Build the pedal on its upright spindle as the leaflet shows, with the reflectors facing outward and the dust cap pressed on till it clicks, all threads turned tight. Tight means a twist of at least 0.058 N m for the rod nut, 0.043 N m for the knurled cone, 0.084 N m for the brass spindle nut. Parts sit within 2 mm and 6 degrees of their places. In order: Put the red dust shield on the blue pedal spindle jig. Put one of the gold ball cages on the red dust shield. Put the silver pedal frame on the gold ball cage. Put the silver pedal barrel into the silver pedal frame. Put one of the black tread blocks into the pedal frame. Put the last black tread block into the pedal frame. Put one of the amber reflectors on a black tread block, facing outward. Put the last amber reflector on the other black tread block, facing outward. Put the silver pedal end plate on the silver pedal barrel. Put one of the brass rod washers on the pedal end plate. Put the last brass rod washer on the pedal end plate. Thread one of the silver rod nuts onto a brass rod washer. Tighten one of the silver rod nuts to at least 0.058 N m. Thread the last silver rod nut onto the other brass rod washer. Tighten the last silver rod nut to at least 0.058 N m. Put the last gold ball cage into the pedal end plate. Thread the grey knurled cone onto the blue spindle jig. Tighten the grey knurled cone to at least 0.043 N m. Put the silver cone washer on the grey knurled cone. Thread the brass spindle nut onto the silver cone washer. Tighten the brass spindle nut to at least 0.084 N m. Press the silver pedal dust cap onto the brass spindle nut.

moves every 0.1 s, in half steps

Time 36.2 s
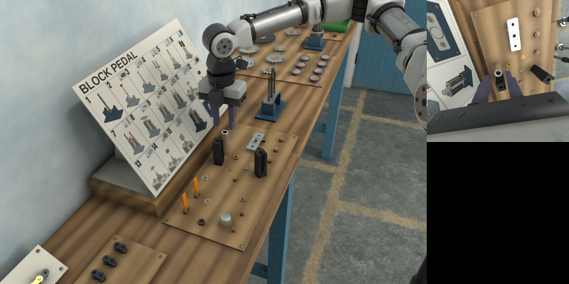C537 R498636443500600499590500457034e585566464

R499512498
R499524498503500500500
R500534500
R500538500
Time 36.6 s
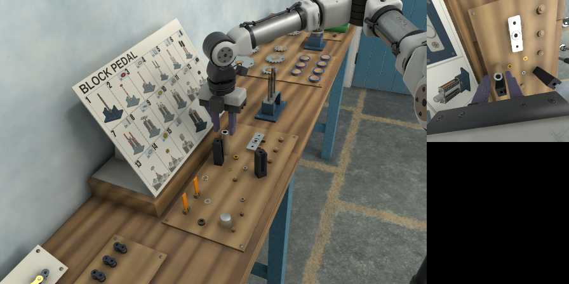C537 R498641443500600501590500457034e584568465

R500532500
R500520500
R500510500
hold
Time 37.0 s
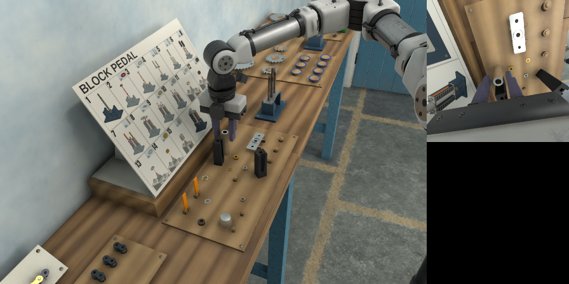C537 R498646443500600501590500457034e584571465

hold
R500500500500500500495
hold
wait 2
R500498500500500500495
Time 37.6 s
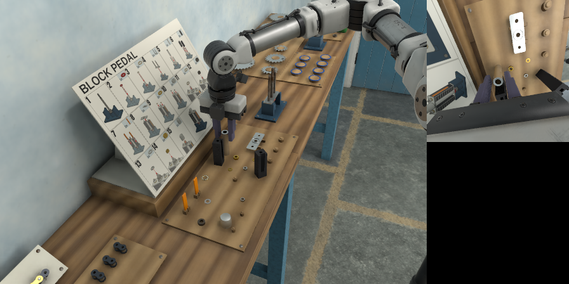C537 R498646443500600501590500457029e584571465

hold
R500500500500500500495
hold
R500500500500500500495
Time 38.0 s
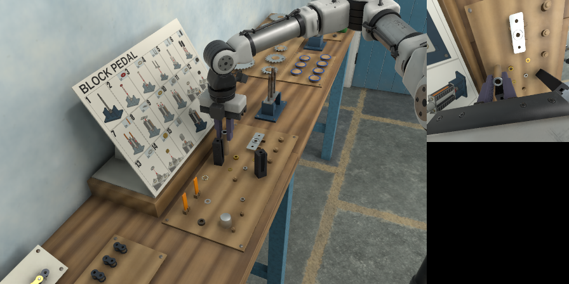C537 R498645443500600501590500457019e584571465

hold
R500500500500500500495
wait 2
R500486500
R500470500e500480497
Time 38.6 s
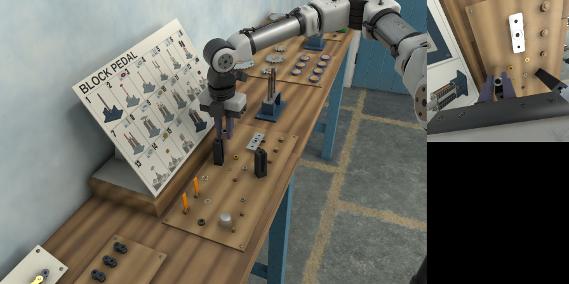C537 R498644443500600501590500457018e584571465

R500450500e505470496
R500434500e506464495
R501416502e511460494
R506406508e514456492
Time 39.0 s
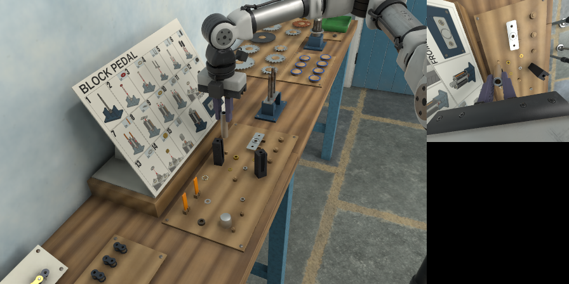C537 R498628443500600501590501457018e586563464

R522420531e533464494
R541440557e552478497
R554456574e566488499
R558466579e564492497
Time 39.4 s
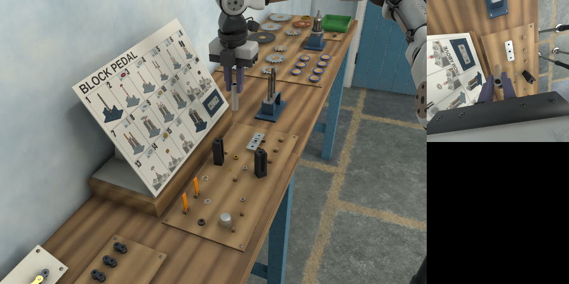C537 R506616454500600501590501457018e596557463

R558472582e559490494
R558472582
R558470582
R558472582
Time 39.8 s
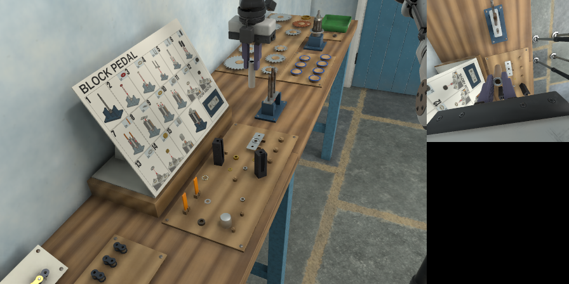C537 R520609474500600501590501457018e608556462

R557472580e539496491
R558472579502500499500e535490490
R557472577e527492492
R552476571e521496494
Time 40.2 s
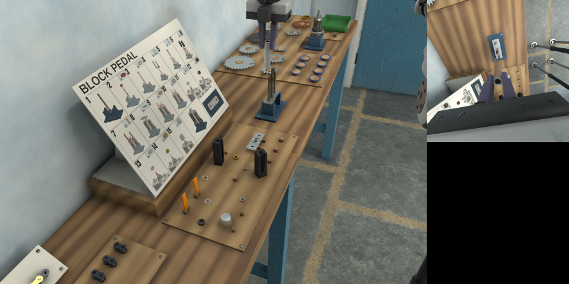C537 R533603491500600501590501457018e616555460

R537490552
R523504535
R511508517
R504502505
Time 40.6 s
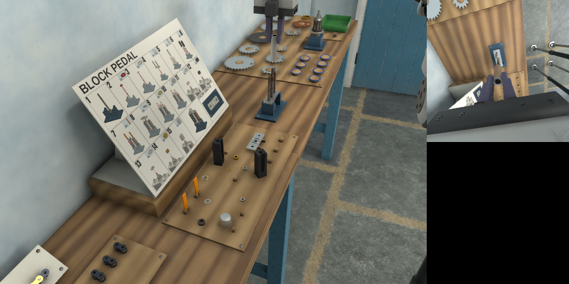C537 R537603498500600501590501457018e618556460

hold
hold
hold
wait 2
R496516495
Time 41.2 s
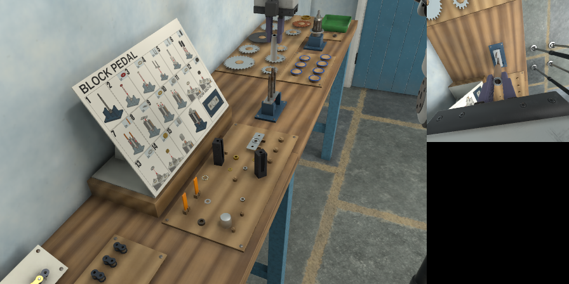C537 R537603497500600501590501457018e618556460

R494530492
R496528495498500501500
R499518498
R500514500
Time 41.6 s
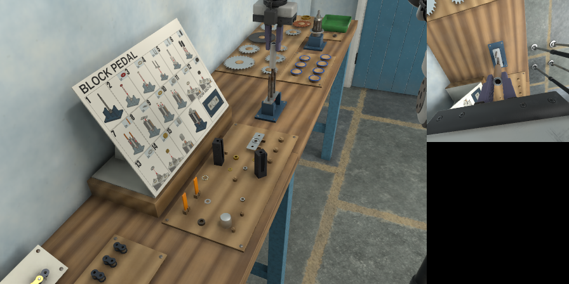C537 R536608496499600500590501457018e619559460

R500514500
R500520500e498502501
R500524500
R500526500
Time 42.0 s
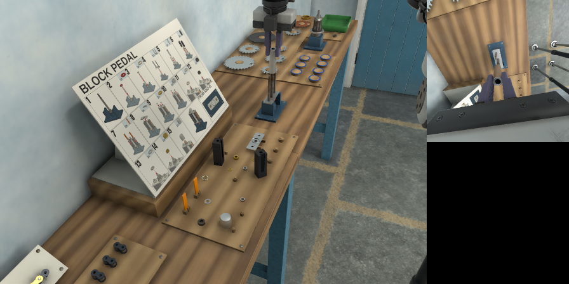C537 R536613496499600501590501457018e619561460

R500526500
R500526500
R500528500
R500540500
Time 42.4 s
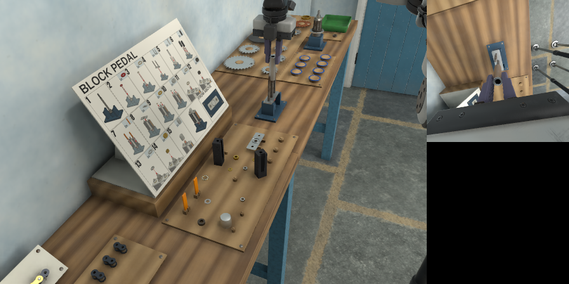C537 R536618496499600501590501457018e620564461

R500550500
R501554502e498518504
R501552502
R500540500
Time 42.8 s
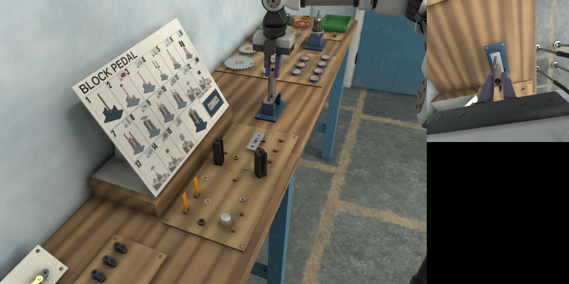C537 R536631496499600500590501457018e620569462

R500526500
R500516500
R500510500
R500506500
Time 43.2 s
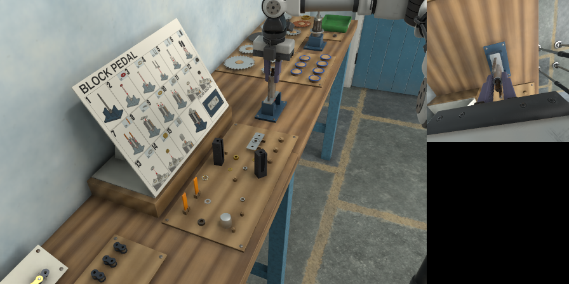C537 R536634496499600501590501457018e620571462

hold
hold
hold
R500504500500500500512
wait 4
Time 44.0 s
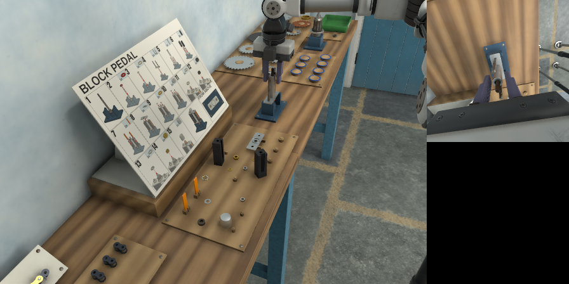C537 R536634496499600501590501457030e620572462

hold
R500498500
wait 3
R500482500
R500462500
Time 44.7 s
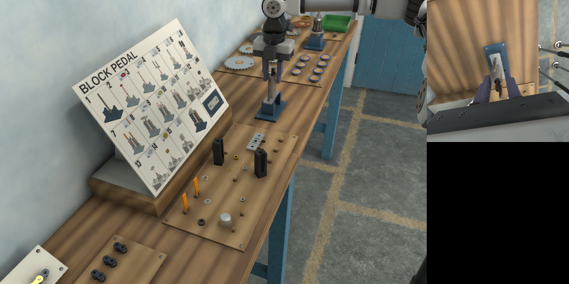C537 R536633496499600501590501457030e620571462

R500436500
R499422493499498498508e493458495
R491438463499488498500e499460493
R484468429500476500500e503478495
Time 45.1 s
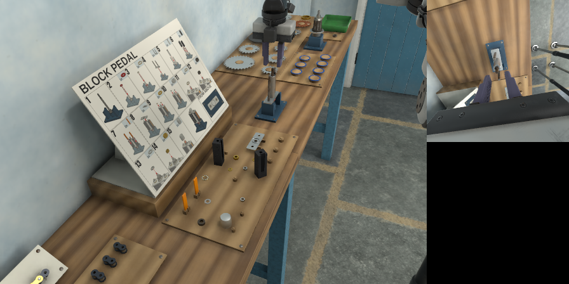C537 R536619493500600500592500460030e620564461

R480498408500470500500e507496497
R479516404500470500500e503506500
R478524402500470500500e497508503
R477526401500468500500e491508505
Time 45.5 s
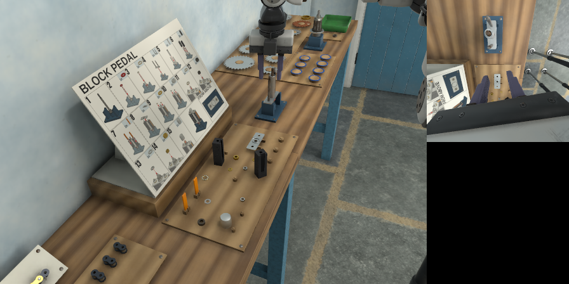C537 R532620475500600501598501479038e621564461

R477526401499468498500e482506507
R477526401497470500500e476510509
R477526401497470500500e472508510
R478526402500470500500
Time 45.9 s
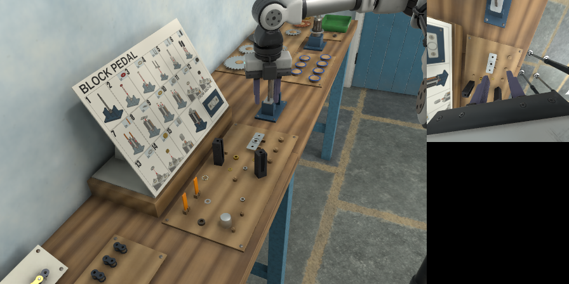C537 R526626451500600500600500506038e616565462

R478526402500470500500
R477526401497470500500
R478524405497470500500e441508509
R481524413500472500500
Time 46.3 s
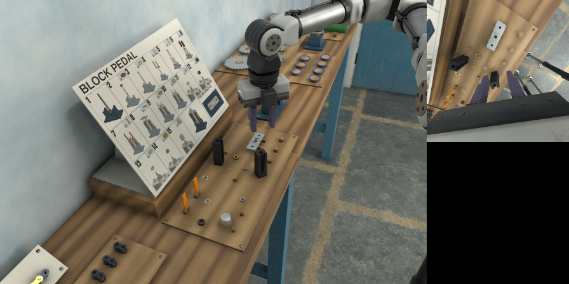C537 R522631432500600500597500526038e604567465

R487526436500478500500
R493526462500486500500
R496514485
R499504496498498501500
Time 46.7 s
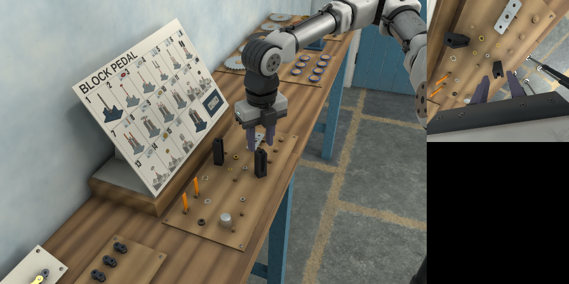C537 R520636420500600501592500539038e596569465

hold
hold
hold
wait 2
R500512500
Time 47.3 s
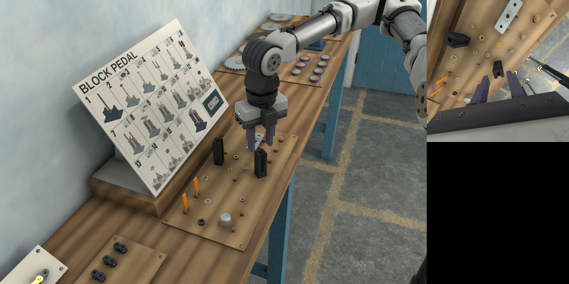C537 R520636420500600500592500539038e597570465

R502524499
R502534499
R502538499
R500532500e496512501
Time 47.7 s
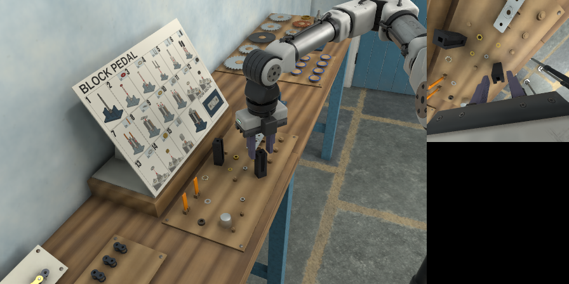C537 R520643419500600500592500539038e596574466

R500522500e494504499
R501510502
hold
R500500500
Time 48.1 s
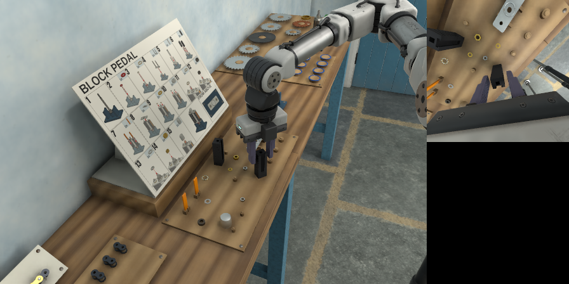C537 R520646420500600500592500539038e596574466

R499500498500500500495
hold
hold
R501500502500500500495
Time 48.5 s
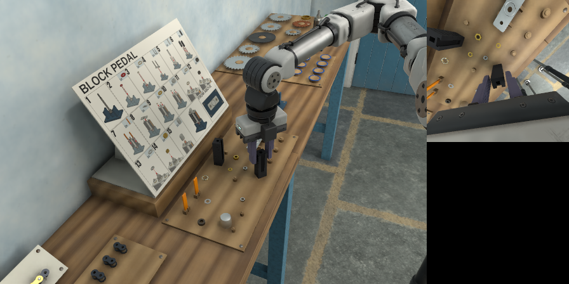C537 R520646419500600500592500539033e596574466

hold
R500500500500500500495
hold
R500500500500500500495
